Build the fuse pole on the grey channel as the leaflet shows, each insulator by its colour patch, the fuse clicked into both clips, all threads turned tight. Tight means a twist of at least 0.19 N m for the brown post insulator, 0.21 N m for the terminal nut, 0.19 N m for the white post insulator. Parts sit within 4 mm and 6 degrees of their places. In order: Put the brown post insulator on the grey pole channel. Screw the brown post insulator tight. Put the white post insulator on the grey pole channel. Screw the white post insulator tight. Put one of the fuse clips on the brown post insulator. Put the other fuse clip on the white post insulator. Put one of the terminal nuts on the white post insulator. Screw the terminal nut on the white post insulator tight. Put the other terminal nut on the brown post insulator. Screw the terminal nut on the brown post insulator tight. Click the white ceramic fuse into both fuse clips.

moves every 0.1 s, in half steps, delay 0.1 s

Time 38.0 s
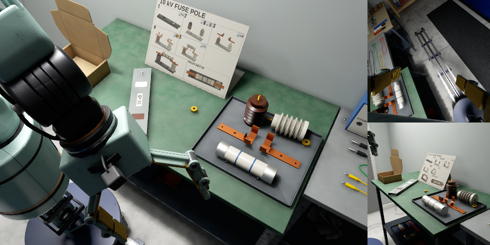C553 R486646303540589479412532466176e391476357

hold
B500505500
B500518500
B500533500
B500543500
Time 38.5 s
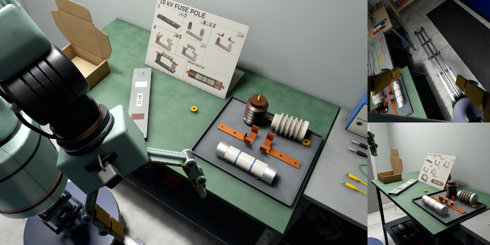C553 R480646307540589479411531466176e386476360

B500542500
B500532500
B500516500
hold
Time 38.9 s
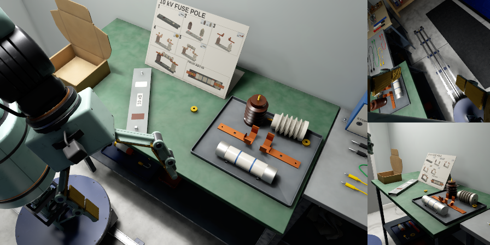C553 R468646315541589478412532466176e374476368

hold
hold
hold
hold
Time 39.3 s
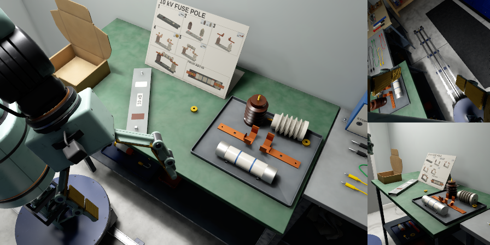C553 R469646314540589479412532466176e375476367

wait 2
R522506527499492503495
R545512554499482503489
R564518575497476504500
R571516583496472502490
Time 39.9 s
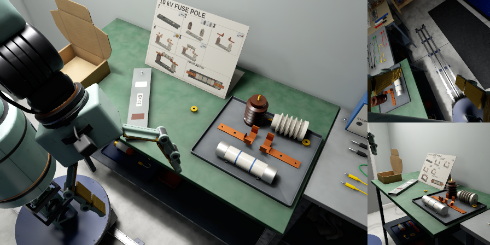C553 R475648321540590481414530458165e380477369

R575514592496470502500
R578514598496470502494
R579512595496472500500
R579510597497472499494
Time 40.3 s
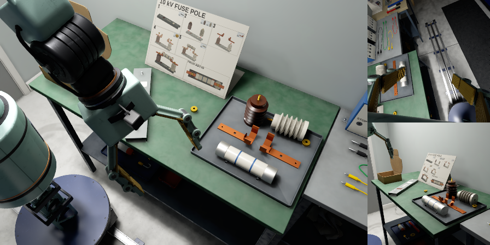C553 R489652338541590486424526441153e391481373

R579512599498472501500
R579512599498472501494
R579512601499474503500
R577514600500474504494
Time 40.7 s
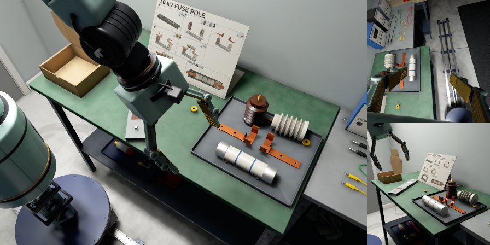C553 R505656356542591491436523427141e403485379

R578516598501474506500
R578518598502472508493
R575518597503474510500
R573518593504474512494
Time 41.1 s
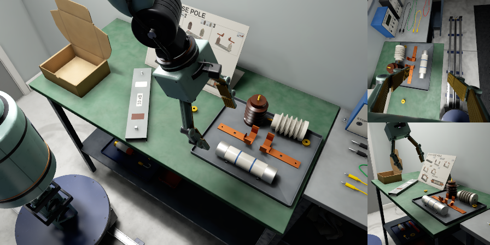C553 R521659375536593497448517416127e416492385

R574518595503474514500
R575518592502476517494
R574520590503476519500
R571520588503476519495
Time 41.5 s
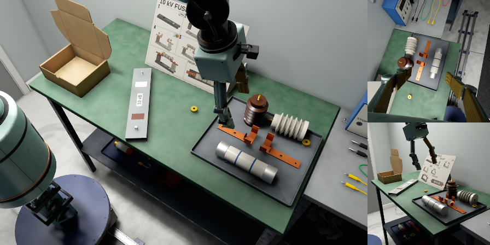C553 R536663393524597502461511408115e432502393

R569522584500478518500
R566522583499480516495
R564524580498482514500
R561528573497482513496
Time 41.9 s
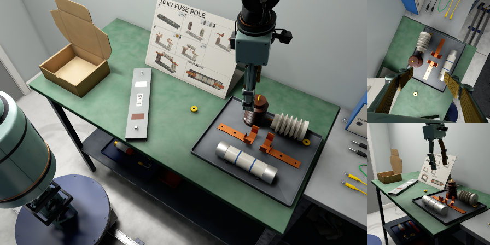C553 R550667410508600503474505403105e448518402

R555530566496484511500
R549534558496486506500
R536538540499492503500
R518536522502496499500
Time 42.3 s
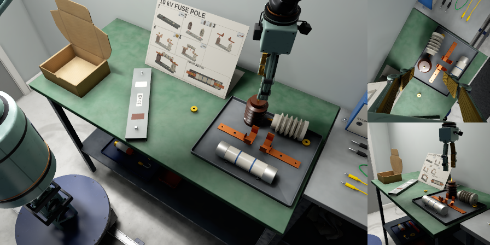C553 R561673423499600499485499401101e460533410

R508522507
hold
R499498498501500497500
R499500498
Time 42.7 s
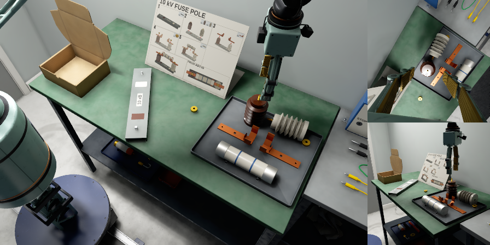C553 R563677425499600500486500401101e461534411

hold
hold
hold
R492522506
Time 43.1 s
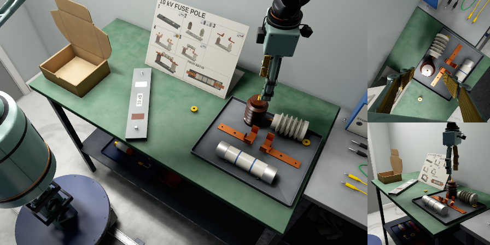C553 R563677425500600500486500401101e461534411

R485544510
R488562508
R496562502
R499564498
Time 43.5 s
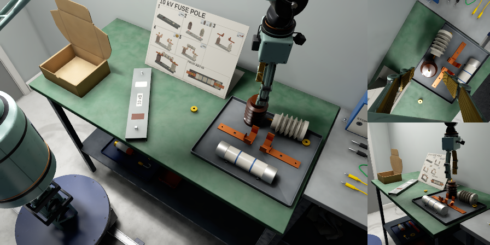C553 R561688426500600500486500401101e464538412

R500566500
R500564500
R500562500
R500554500
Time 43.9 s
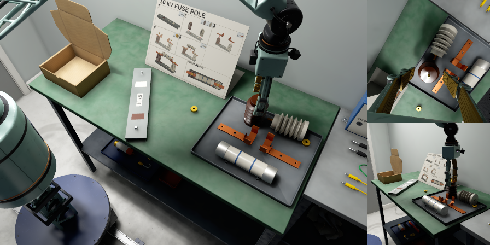C553 R560702426499600500486500401101e469545413

R500538500
R500520500
R500508500
hold
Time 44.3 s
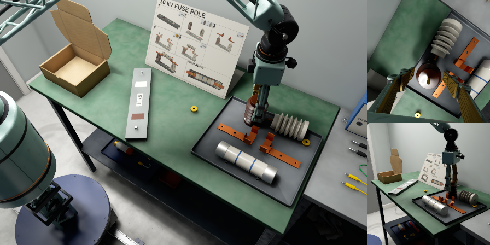C553 R561707426500600500486500401101e470548413

hold
R500500500500500500460
R500500500500500500460
R500500500500500500461
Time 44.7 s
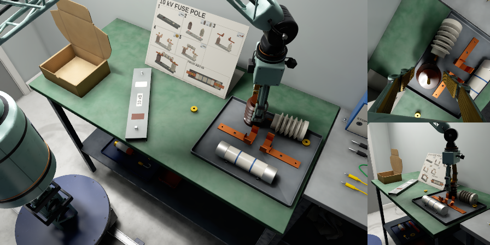C553 R561707426500600500486500401087e470548413

hold
hold
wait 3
R493470499
R479444497
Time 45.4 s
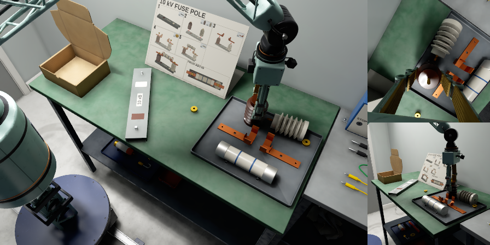C553 R561707426500600500486500401075e470547413

R445430494500498500500
R414436489
R393456486497498504500
R388464486
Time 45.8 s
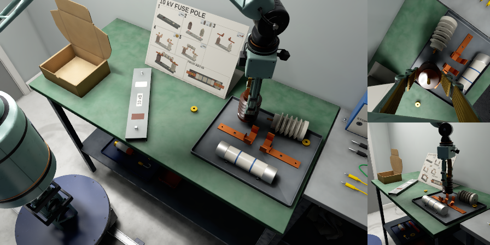C553 R548696425502600500487501401075e458530412

R389480488
R386482486500498509500
R386484486
R387486485
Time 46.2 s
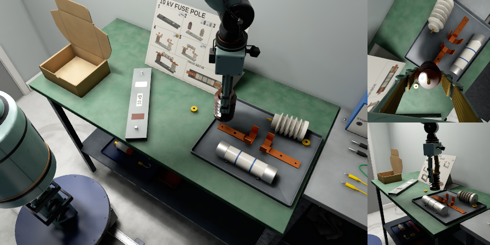C553 R524692422501600500488500401075e446516410

R388488486498498505500
R386486486
R386488486
R386486486500498504500
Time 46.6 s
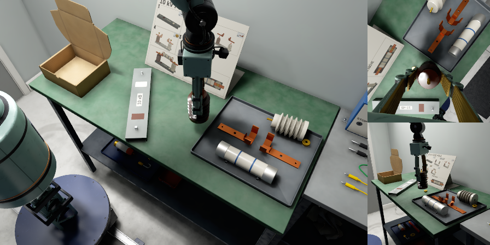C553 R500691420501600500489500401075e435506410

R388488486
R388488486
R394490488498498505500
R398494488498496505500
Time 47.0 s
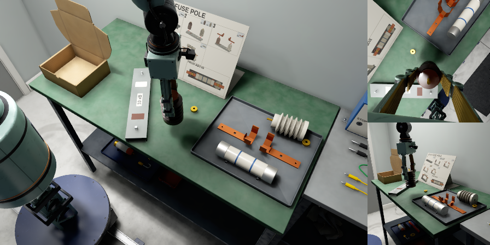C553 R477690417502600500490500400075e424498408

R403496488
R410498489500498504500
R415502491500498504500
R426510490
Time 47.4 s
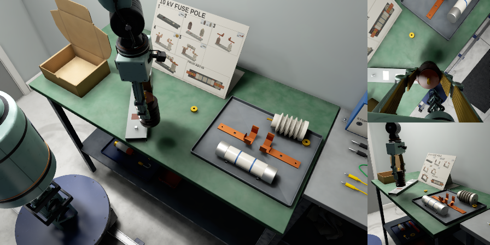C553 R457690415502600500492500400075e418493408

R447520493
R470524495
R490516498
hold
